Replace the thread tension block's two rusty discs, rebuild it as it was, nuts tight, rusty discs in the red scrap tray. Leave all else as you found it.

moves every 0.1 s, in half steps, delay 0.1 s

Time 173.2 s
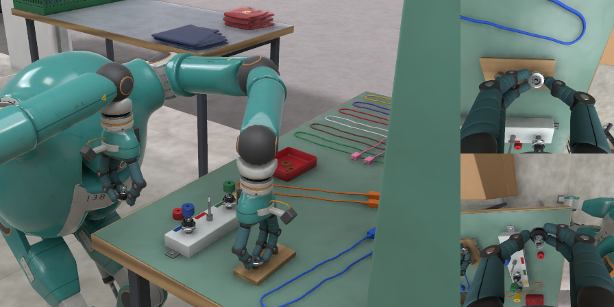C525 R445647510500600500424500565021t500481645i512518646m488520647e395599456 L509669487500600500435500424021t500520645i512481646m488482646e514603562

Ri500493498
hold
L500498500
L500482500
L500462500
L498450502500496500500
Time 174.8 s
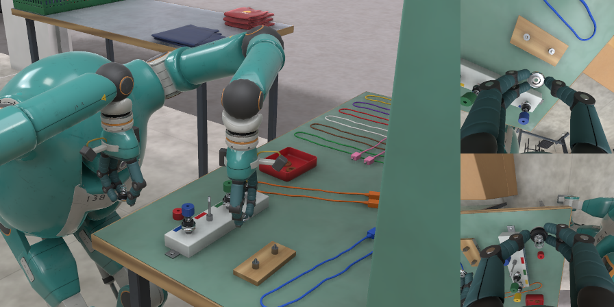C525 R445647510500600500424500565021t500481645i512519646m488520647e395599456 L502651499500600500477500403021t500520645i512481646m488482646e517589572

L481486530500464500500
L483488530500464500500
L483492530500464502500
L483494530500464502500
L483498530500462500500
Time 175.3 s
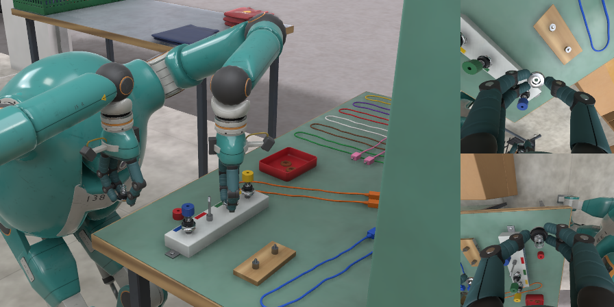C525 R445647510500600500424500565021t500481645i512519646m488520647e395599456 L497648507500600500511500401021t500520645i512481646m488482646e518583578

L483500530502462500500e497476519
L481500528502464500500e497478519
L481500530500464500500e500482520
L483500530500464500500
L483500530500464502500
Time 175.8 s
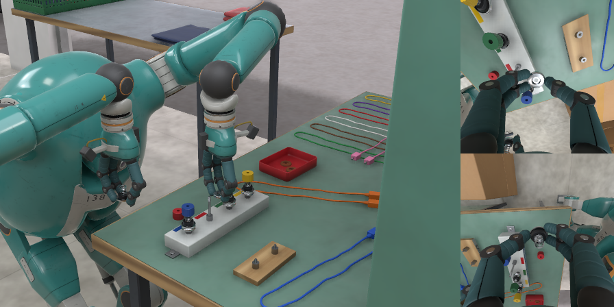C525 R445647510500600500424500565021t500481645i512519646m488520647e395599456 L492648515500600500544500410021t500520645i512481646m488482646e518578584

L483500528500466502500
L485500527500468500500
L486500523500470500500e505494513
L488502521500474500500e510506510
L491506518500478500500e507506507
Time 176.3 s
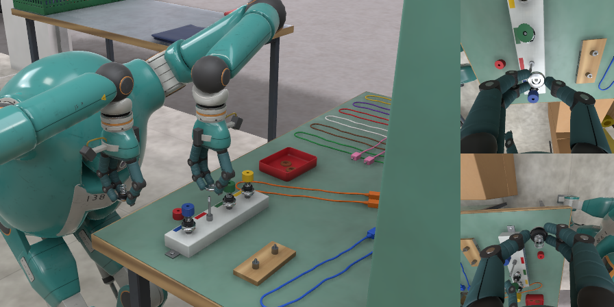C525 R445647510500600500424500565021t500481645i512519646m488520647e395599456 L488647522500600500569500428021t500520645i512481646m488482646e519574589

L494518511500486500500
L495528505500492500500
L496522503
hold
hold
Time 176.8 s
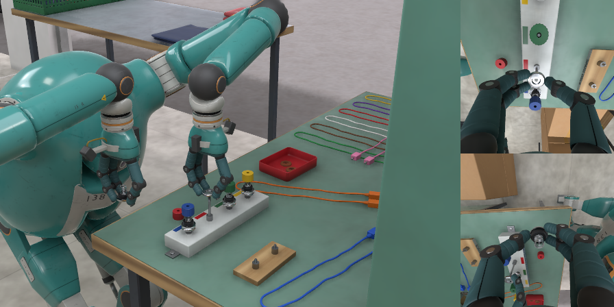C525 R445647510500600500424500565021t500481645i512519646m488520647e395599456 L487652524500600500576500435021t500520645i512481646m488482646e520576589

L502502500
L502506500
L502508500
L500508500
L500510500
L500514500
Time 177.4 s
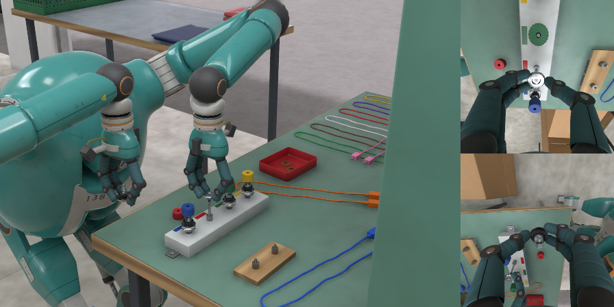C525 R445647510500600500424500565021t500481645i512519646m488520647e395599456 L487654524500600500576500435021t500520645i512481646m488482646e521577589

L500520502
L500524502
L500526500
L500528500
L500528500
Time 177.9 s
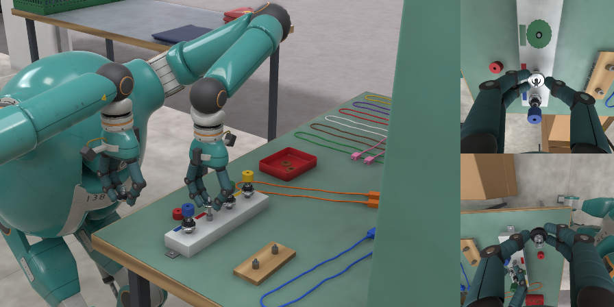C525 R445647510500600500424500565021t500481645i512519646m488520647e395599456 L487660524500600500576500435021t500520645i512481646m488482646e522579588

L500526498t500494498i500505499m500504499
L502520500t500498500i500502500m500501500
L500512500t500501500i500499500m500499500
L500504500t500502500i500498500m500498500
Lt500503500i500497500m500497500
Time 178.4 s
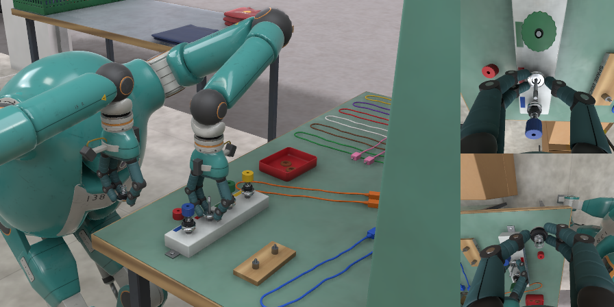C525 R445647510500600500424500565021t500481645i512519646m488520647e395599456 L487665524500600500576500435024t500521646i512480647m488481647e522582586

Lt500504500i500496500m500496500
Lt500506500i500494500m500493500
hold
Lt500504500
L500496500
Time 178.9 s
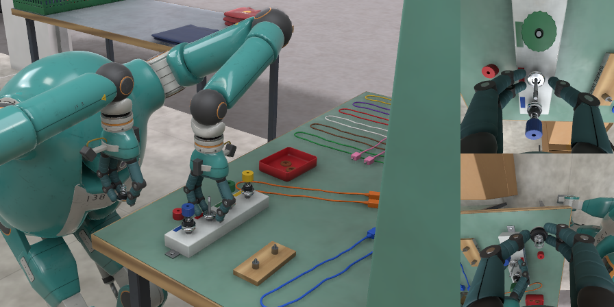C525 R445647510500600500424500565021t500481645i512519646m488520647e395599456 L487665524500600500576500435036t500527645i512474647m488474647e522582586

L500478500
L500454500
L500434500
R502500502 L501426506t500504500i500496500m500496500e490468522
R517500505 L512432530t500512500i500487500m500487500e498468545
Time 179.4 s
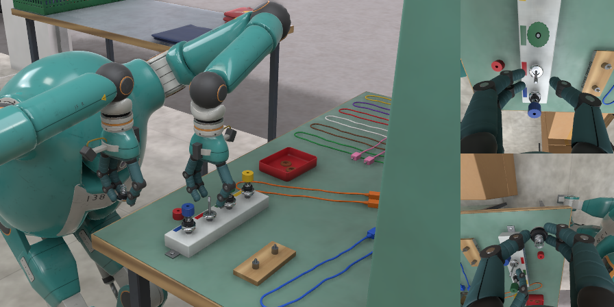C525 R445647510500600500424500565021t500481645i512519646m488520647e395599456 L487654524500600500576500435039t500529645i512473647m488473647e522579589

R532500510 L523446559t500515500i500485500m500485500e519490568
R550500517 L536462581e535510587
R563500523 L542474594
R576500524 L543478598i500497500e528522607
R582500527 L543480598e522530604
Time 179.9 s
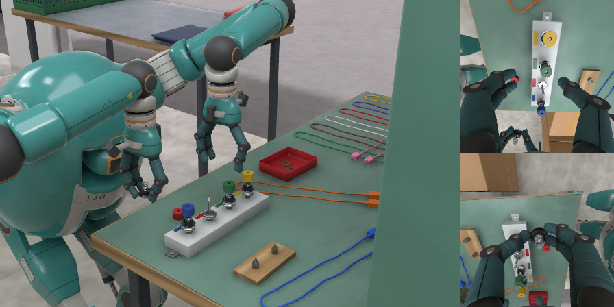C525 R457647514500600500424500565021t500481645i512519646m488520647e406599458 L495642543500600499576500435068t500543646i512458647m488458647e526576609

R585500529 L542480596
R582502527 L542480596
R578502526 L540480594
R570502524t500508497m500494498 L537480589
R557506520 L532484575
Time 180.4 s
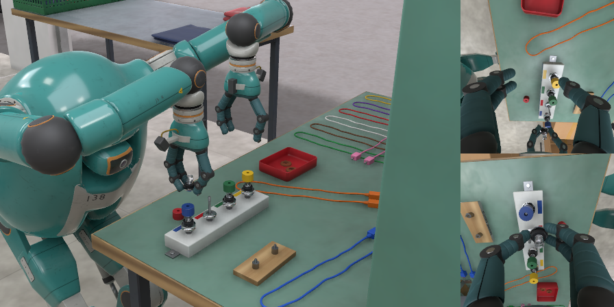C525 R477647521499600500424500565021t500481645i512519646m488520647e426600468 L506637567500600499576499435069t500544645i512457647m488458647e529584639

R541512515 L525488558
R524520508e514502512 L512494532
R511526502
R502518500
hold
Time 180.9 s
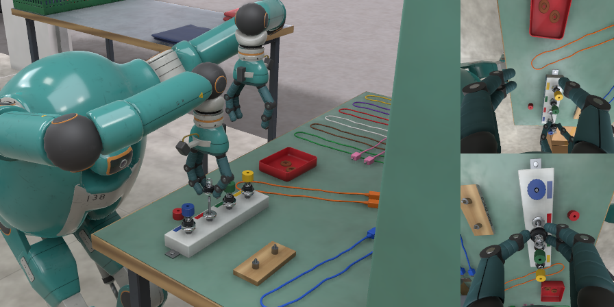C525 R487652524500600500424500565021t500481645i512519646m488520647e433602474 L511634580500600500576500435069t500544645i512457647m488458647e526589652

hold
hold
R500504500
R500510498
R500514498
R500516500
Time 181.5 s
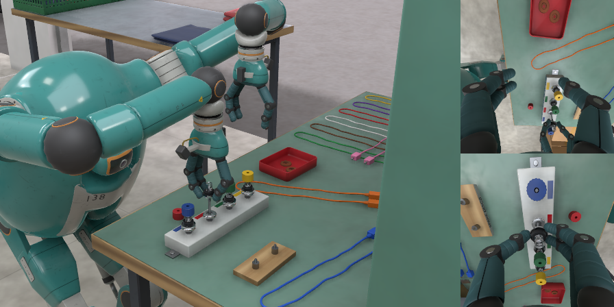C525 R487654524500600500424500565021t500481645i512519646m488520647e433603473 L511634580500600500576500435069t500544645i512457647m488458647e526589652

R500524500
R500532500
R500536500
R500534500t500506498i500495498m500495498
R500524500t500502499i500498499m500498499
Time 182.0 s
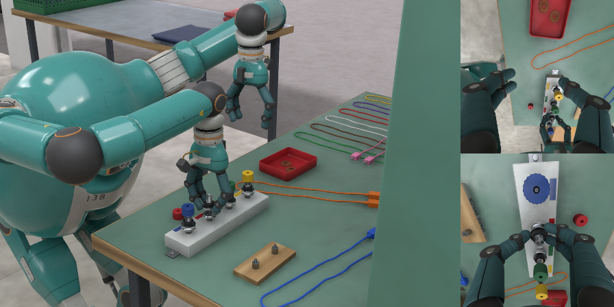C525 R487662524500600500424500565021t500481645i512519646m488520647e433607472 L511634580500600500576500435069t500544645i512457647m488458647e526589652

R500514500t500499500i500501500m500501500
Rt500498500i500502500m500502500
Rt500497500i500503500m500504500
Rt500496500i500504500m500505500
Rt500493500i500507500m500506500
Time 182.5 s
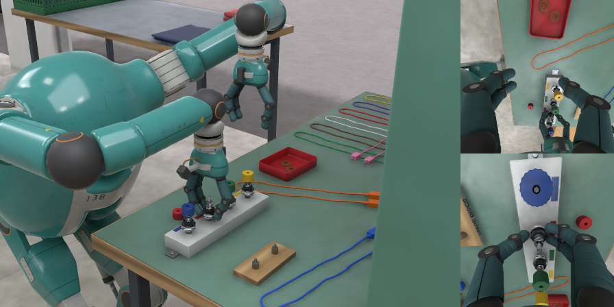C525 R487664524500600500424500565026t500479645i512521646m488522647e433609472 L511634580500600500576500435069t500544645i512457647m488458647e526589652

hold
Ri500504500
R500496500m500501500
R500480500
R500460500
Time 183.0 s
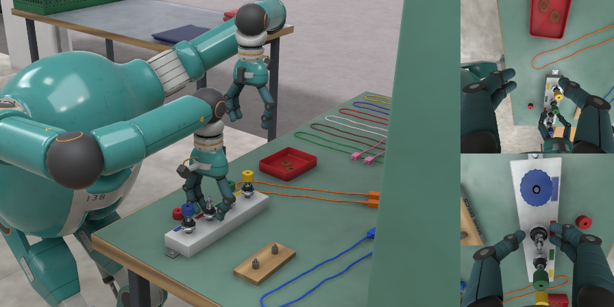C525 R487663524500600500424500565038t500472645i512527646m488528647e433609472 L511634580500600500576500435069t500544645i512457647m488458647e526589652

R500442500
R495436505e498460509
R474446523
R449466544
R432490560
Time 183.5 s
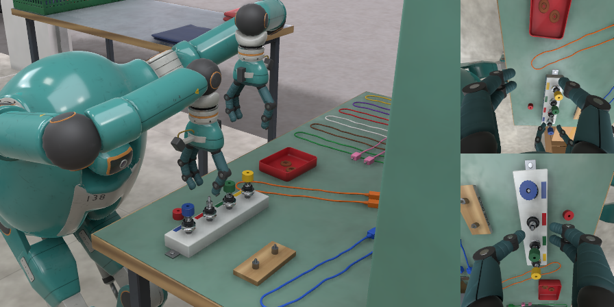C525 R485650526500600500424500565039t500472645i512527646m488528647e433601473 L511634580500600500576500435069t500544645i512457647m488458647e526589652

R430516562e503496504
R446550547t500503499i500498499m500497499e507510503
R467574529t500502500i500498500m500498500 L502500500
R484578513t500504499i500497499m500497499
R497562505t500507498i500494499m500494499
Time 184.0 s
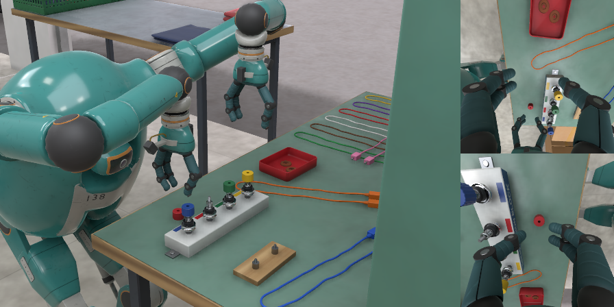C525 R469660540500600500424500565035t500474645i512526646m488526646e434602474 L511634580500600500576500435069t500544645i512457647m488458647e526589652

R502534500t500501500i500499500m500499500
Rt500498501i500501501m500501501
R500502500
R500500500
R500502500
R500512498
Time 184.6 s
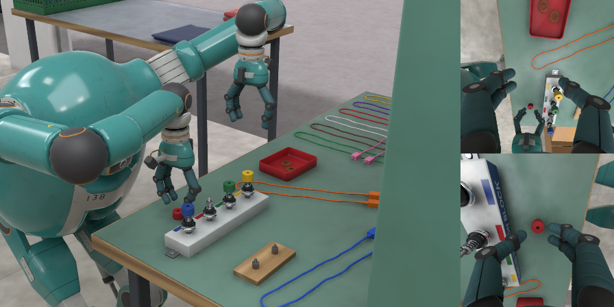C525 R469666540500600500424500565034t500474645i512525646m488525647e435607474 L511634580500600500576500435069t500544645i512457647m488458647e526589652

R500526498
R500532500
R500532500t500504500i500496500m500496500
R498520500t500509500i500495500m500495500
Rt500504500m500495500
